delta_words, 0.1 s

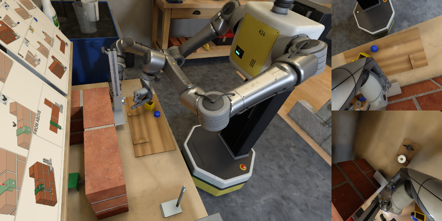R -197 592 739, 27 3 -96, -30 95 -5, 17, tips 15 28 134, 16 74 135, 7 46 80, -11 43 71. L -95 606 632, -68 56 -48, -44 -83 -34, 0, tips 23 -48 87, 19 -51 134, 6 -47 81, -11 -43 71. Base. Camera 732, 6 70 71, 100 -9 0

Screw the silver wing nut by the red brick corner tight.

R left 2 up 13 away 5 tipaway 9 cw 6 tipleft 7 open 1t500500500i500500500m500500500r500500500 L right 0 tipaway 0t500501501i500499500m500500500r500500500 B500500500
